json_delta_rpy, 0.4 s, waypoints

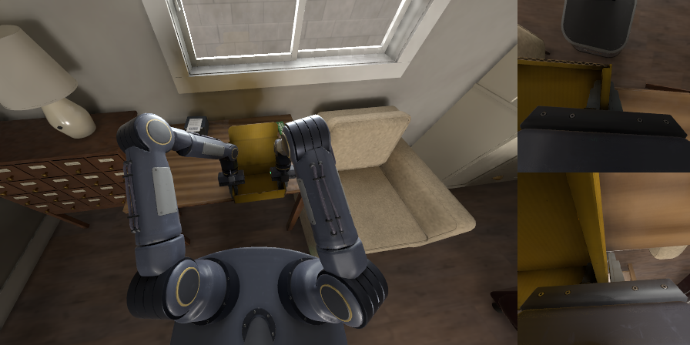R 461 -114 781, -34 -5 -94, 14 -99 0, 15. L 428 113 786, -37 -6 -93, -14 99 0, 9. Base. Head 0 54. Camera 44 0 1505, 58 0 -81, 0 -100 0

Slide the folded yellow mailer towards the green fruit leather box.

{"right": {"position": {"x": -3.0, "y": -0.2, "z": -7.0}, "rotation": {"roll": -0.1, "pitch": 1.7, "yaw": -0.7}, "grip": 0.15}, "left": {"position": {"x": -0.6, "y": 1.5, "z": -0.7}, "rotation": {"roll": 0.4, "pitch": 0.2, "yaw": -0.3}, "grip": 0.00}, "base": {"forward": -0.1, "left": 0.1, "turn_left": 0.0}}
